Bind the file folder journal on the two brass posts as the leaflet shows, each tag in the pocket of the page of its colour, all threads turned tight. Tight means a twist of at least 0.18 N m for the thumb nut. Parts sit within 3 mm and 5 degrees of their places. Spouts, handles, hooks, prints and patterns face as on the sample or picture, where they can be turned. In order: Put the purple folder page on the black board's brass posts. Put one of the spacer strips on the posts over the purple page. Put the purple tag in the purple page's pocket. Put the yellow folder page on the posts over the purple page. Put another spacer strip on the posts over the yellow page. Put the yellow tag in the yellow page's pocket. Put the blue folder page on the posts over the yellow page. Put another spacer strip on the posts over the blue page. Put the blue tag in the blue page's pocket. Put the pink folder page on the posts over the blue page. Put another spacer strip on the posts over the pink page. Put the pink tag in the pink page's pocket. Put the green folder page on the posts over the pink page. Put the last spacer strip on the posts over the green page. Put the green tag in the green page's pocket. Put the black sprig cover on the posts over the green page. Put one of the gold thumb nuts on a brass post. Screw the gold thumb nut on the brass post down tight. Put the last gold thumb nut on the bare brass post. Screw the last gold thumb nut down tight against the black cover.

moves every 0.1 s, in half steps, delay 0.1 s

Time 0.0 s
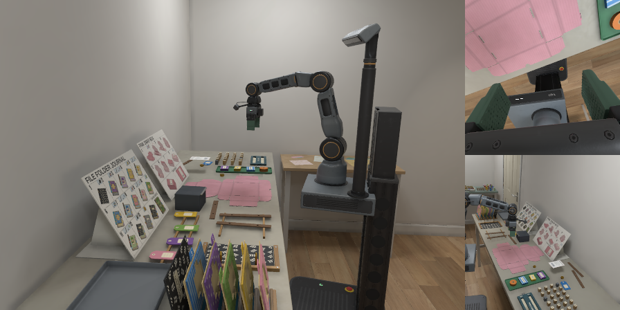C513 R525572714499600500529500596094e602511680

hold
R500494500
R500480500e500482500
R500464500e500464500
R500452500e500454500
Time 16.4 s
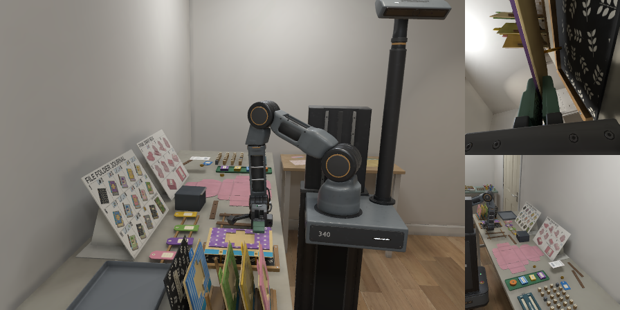C513 R522631527493517402500598517005e528537575

R500510496518500498500
R501514494522500498500
R499512494520500500500
R498508496514500500500
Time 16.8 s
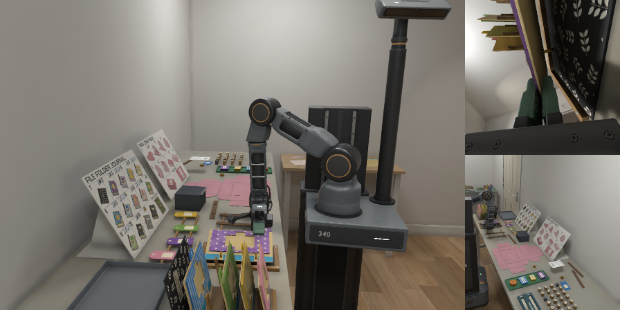C513 R522634526493530405501595530005e529533572

R500504498
R500500500502500500500
R500500500
hold
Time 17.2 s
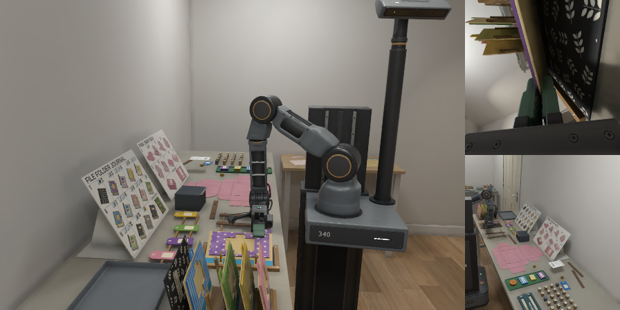C513 R522634526493535406502594535005e530532571

R500500500500500500540
R500500500500500500540
R500500500500500500540
R500500500500500500540
R500500500500500500540
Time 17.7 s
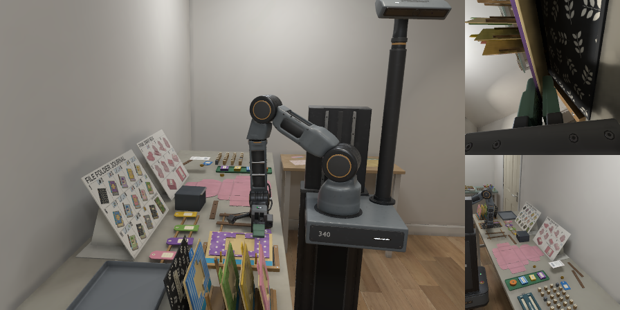C513 R522634526493535407502594535015e529532571

R500500500500500500540
R500500500500500500538
hold
hold
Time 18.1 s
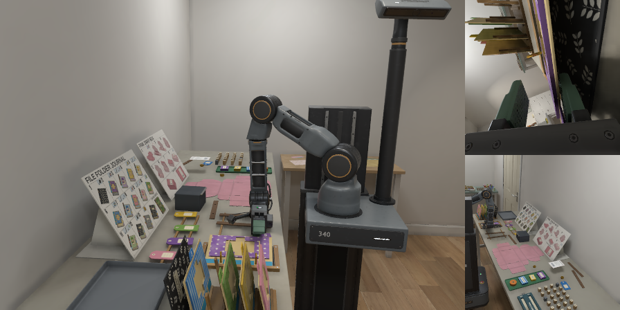C513 R522634526493535407502594535051e529532571

hold
hold
hold
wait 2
R502498518
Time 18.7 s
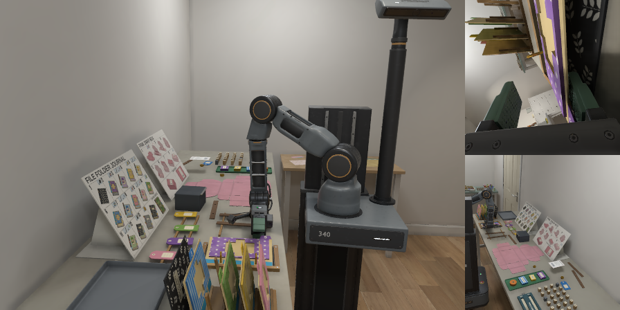C513 R522634526493535406502594535062e529532571

R502496538
R504494555
R504490561502500500471
R499480562516500498500
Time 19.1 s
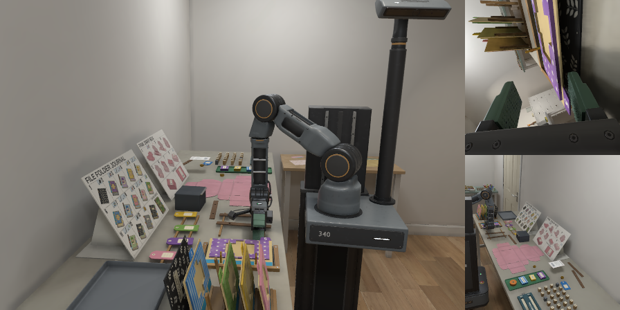C513 R522633536493535407502594535062e534531578

R495474562535502496500
R492486557551504493500
R490502555559504492500
R486508555563504491500
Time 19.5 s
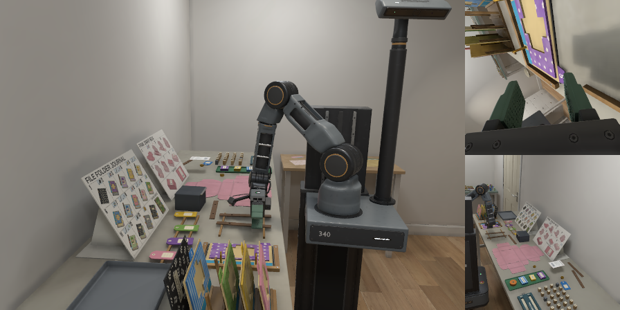C513 R521630549493564424507577564043e545517574

R486508557565504491500
R488508557565504491500
R490508559565504491500
R490506559565506491500
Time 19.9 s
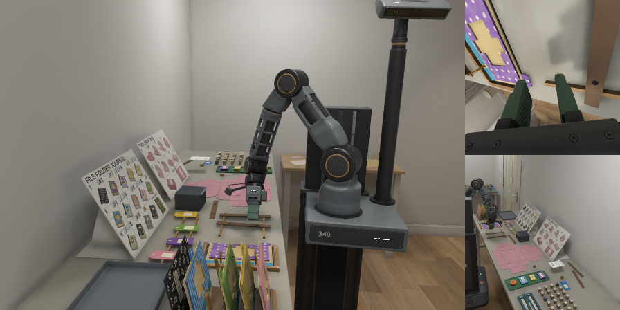C513 R518632562497592462513538591033e551508564

R488502557561504492500
R489500545549502495500
R493502531534502498500
R498502516518502498500
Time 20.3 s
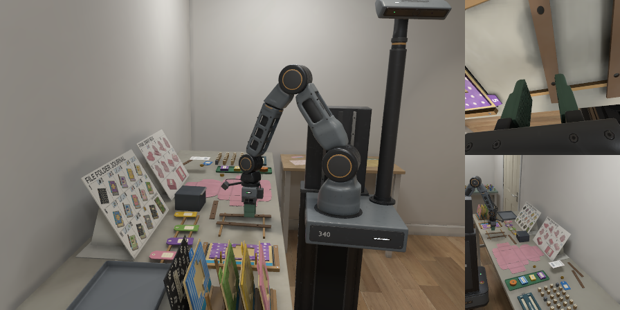C513 R516632571499600497517503599033e552506558

hold
R500500500
hold
R500502500
R500512502
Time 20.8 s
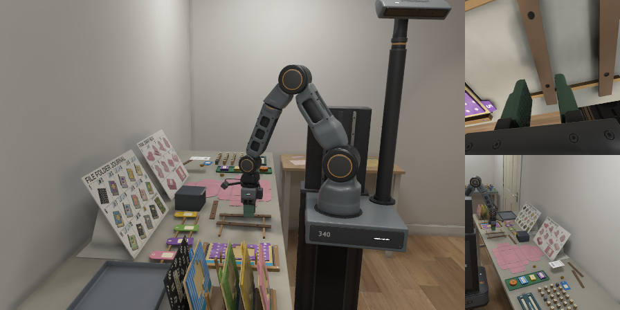C513 R516632572500600500517500599033e552506558

R498526502500498500500
R498538502
R498544502500498500500
R500540502500498500500
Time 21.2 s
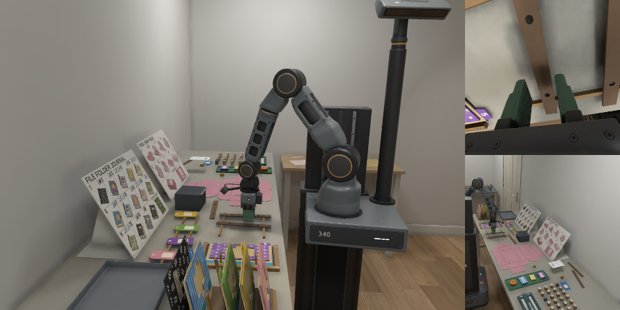C513 R515640572500600500516500599033e546511561

R500530502
R500514500
hold
hold
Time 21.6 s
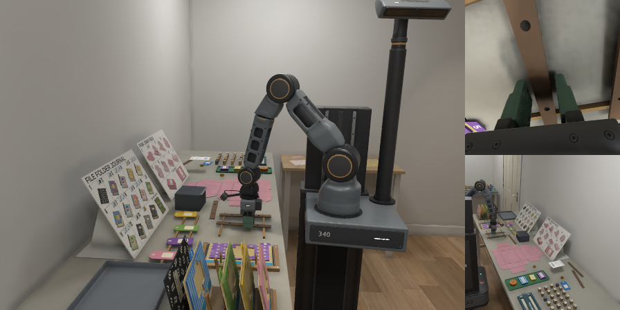C513 R515644573500600500515500599033e542514562

R500500500500500500480
hold
hold
hold
hold
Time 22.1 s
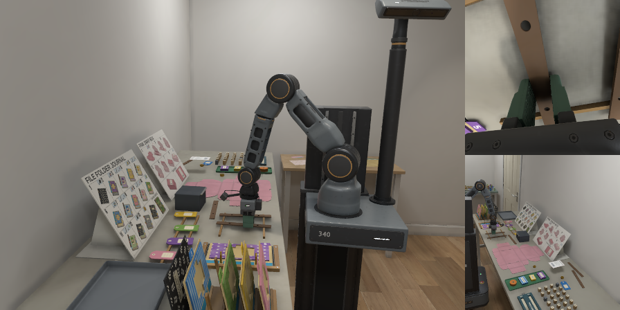C513 R515644573500600500515500599021e542514562

hold
hold
R500500500500500500490
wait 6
R500482498
R499464488
R497462453500498500500
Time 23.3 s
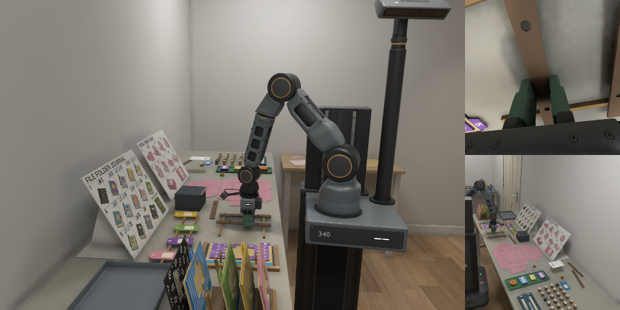C513 R515640572500600500515500599021e545511560

R495472419500496500500
R493480399500496500500
R491484392500496500500
R491488392500496500500
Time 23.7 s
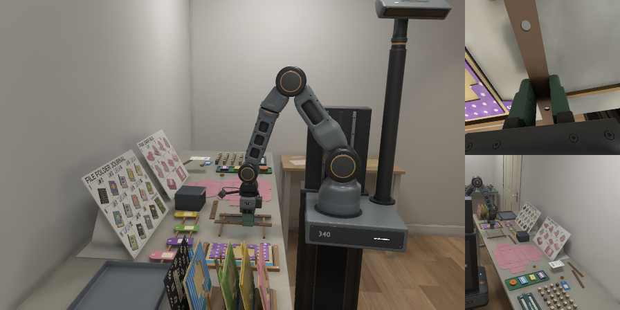C513 R514635552500600501513499599021e548507548

R490490390500496500500
R490490390498496500500
R492488390498496500500
R491488392498496500500
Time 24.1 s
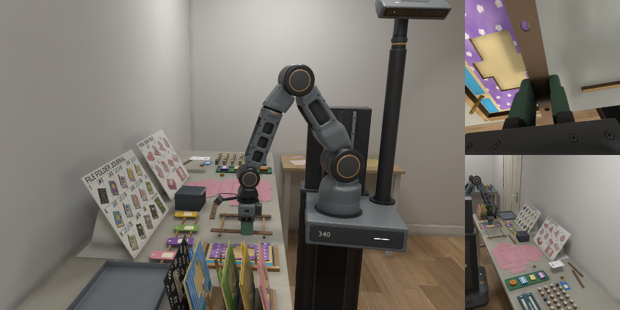C513 R512633531500600501510499600021e549506538

R491490396498496500500
R493492419500496500500
R494494443
R497498472
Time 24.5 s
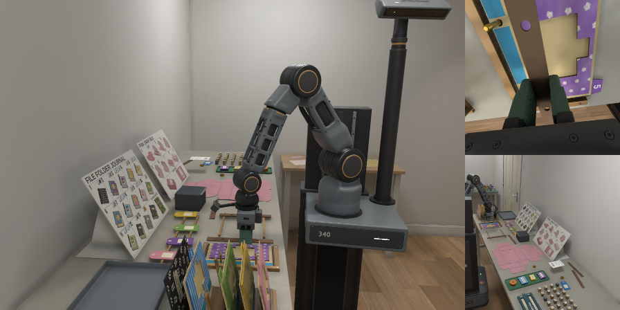C513 R511630511500600501507499600021e550507527

R499500490498500500500
hold
hold
hold
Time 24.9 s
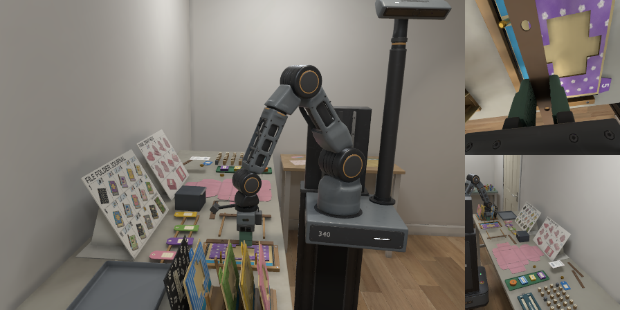C513 R511630510500600500507500600021e550507526

hold
R499500490
R498502480
R497506470
R498508466500502500500
